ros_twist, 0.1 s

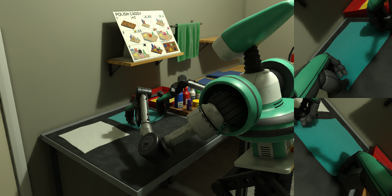R 620 -105 817, 2 0 -100, 95 30 2, 0, tips 16 44 122, 21 58 125, 4 59 125, -13 55 122, -28 56 110. L 620 97 825, 3 0 -100, -94 33 -3, 10, tips 15 -34 124, 21 -59 125, 4 -59 125, -13 -60 122, -27 -60 109. Base. Camera -302 976 1365, 66 -69 -30, -73 -69 -3

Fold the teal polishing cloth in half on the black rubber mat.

right_twist: {linear: {x: 0.000, y: 0.000, z: 0.000}, angular: {x: 0.00, y: 0.00, z: 0.00}}
right_gripper: {position: 0.000}
right_thumb: {thumb_x: 0.000, thumb_y: 0.000, thumb_z: 0.000}
right_index: {index_x: 0.000, index_y: 0.000, index_z: 0.000}
right_middle: {middle_x: 0.000, middle_y: 0.000, middle_z: 0.000}
right_ring: {ring_x: 0.000, ring_y: -0.010, ring_z: 0.000}
right_little: {little_x: 0.000, little_y: 0.000, little_z: 0.000}
left_twist: {linear: {x: 0.004, y: 0.002, z: 0.005}, angular: {x: 0.00, y: 0.00, z: 0.00}}
left_gripper: {position: 0.018}
left_thumb: {thumb_x: 0.000, thumb_y: 0.016, thumb_z: -0.001}
left_index: {index_x: 0.000, index_y: -0.011, index_z: 0.000}
left_middle: {middle_x: 0.000, middle_y: -0.013, middle_z: -0.001}
left_ring: {ring_x: 0.000, ring_y: -0.014, ring_z: 0.000}
left_little: {little_x: -0.001, little_y: -0.015, little_z: -0.001}
cmd_vel: {linear: {x: 0.000, y: 0.000}, angular: {z: 0.00}}
